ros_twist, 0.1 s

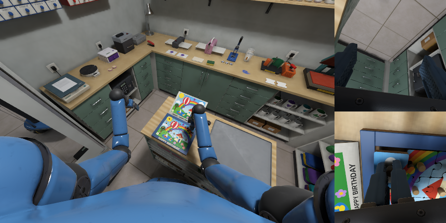R 527 -144 60, -1 0 -100, -98 17 0, 10. L 591 325 168, 35 -1 -94, 3 100 0, 94. Base. Camera 104 8 822, 59 6 -81, 9 -100 0

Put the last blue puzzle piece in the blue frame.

right_twist: {linear: {x: 0.002, y: -0.001, z: -0.013}, angular: {x: 0.00, y: 0.00, z: 0.00}}
right_gripper: {position: 0.000}
left_twist: {linear: {x: 0.000, y: 0.000, z: 0.000}, angular: {x: 0.00, y: 0.00, z: 0.00}}
left_gripper: {position: 0.094}
cmd_vel: {linear: {x: 0.000, y: 0.000}, angular: {z: 0.00}}
